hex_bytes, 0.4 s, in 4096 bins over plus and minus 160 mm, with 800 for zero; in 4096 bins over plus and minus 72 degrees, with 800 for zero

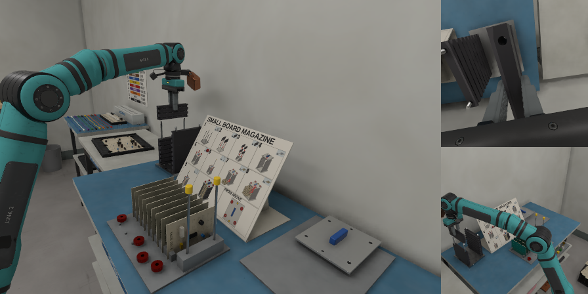R -202 193 1105, 0 100 1, -67 0 74, 19. Base. Camera 463, 1 32 95, 100 -4 0

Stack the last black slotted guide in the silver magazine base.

7F480A873800800800E9D800800800
